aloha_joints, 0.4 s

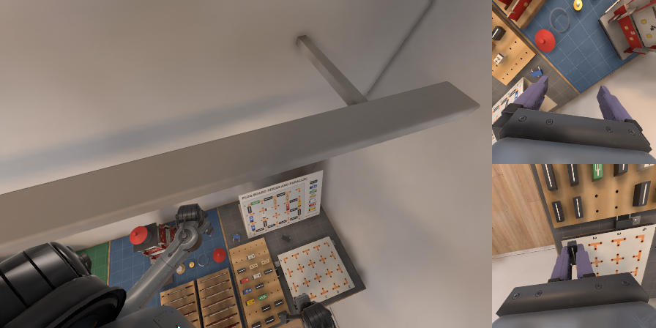R joints -28 21 -13 104 -33 -68 93, 211 -226 98, 0 0 -100, 64 77 0, 15. L joints -30 0 -3 118 42 -88 -40, 240 280 188, 0 0 -100, 0 100 0, 94. Torso joints 787. Base. Camera 216 35 1021, 42 26 -87, 54 -84 0
[-0.521, -0.002, -0.050, 2.064, 0.740, -1.536, -0.696, 1.00, -0.486, 0.362, -0.231, 1.819, -0.579, -1.194, 1.618, 0.16, 0.787, 0.000, 0.000, 0.000]

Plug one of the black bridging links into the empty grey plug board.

[-0.522, 0.002, -0.053, 2.067, 0.741, -1.539, -0.693, 1.00, -0.376, 0.349, -0.163, 1.629, -0.618, -1.113, 1.548, 0.00, 0.786, 0.000, 0.000, 0.000]
